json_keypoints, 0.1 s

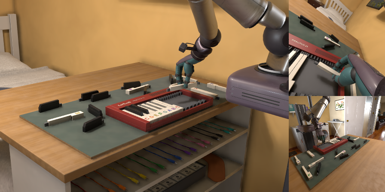R 454 -50 93, 0 1 -100, 97 -24 -1, 8, tips 15 35 125, 24 58 126, 6 59 125, -10 42 56, -22 42 51. Base. Camera -356 1037 496, 65 -69 -32, -72 -69 3
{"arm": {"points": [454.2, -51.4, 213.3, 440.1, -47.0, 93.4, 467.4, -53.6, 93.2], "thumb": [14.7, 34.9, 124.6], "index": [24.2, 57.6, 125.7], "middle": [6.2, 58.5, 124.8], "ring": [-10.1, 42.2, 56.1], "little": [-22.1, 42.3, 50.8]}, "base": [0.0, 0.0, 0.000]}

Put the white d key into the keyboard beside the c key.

{"arm": {"points": [443.8, -15.8, 212.9, 436.3, -9.2, 92.9, 451.3, -22.5, 92.9], "thumb": [16.9, 48.9, 119.6], "index": [22.7, 50.1, 123.7], "middle": [5.5, 53.6, 122.9], "ring": [-10.6, 41.7, 56.7], "little": [-21.7, 42.3, 50.7]}, "base": [-0.1, 0.0, 0.000]}
